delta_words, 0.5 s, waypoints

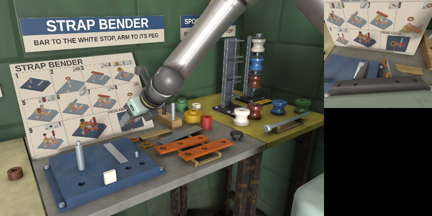R -107 305 762, -54 68 49, 68 1 74, 51. Camera 404, -1 33 94, 100 2 0

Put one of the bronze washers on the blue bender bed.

R right 9 down 17 away 31 tipnear 1 ccw 35 tipleft 4
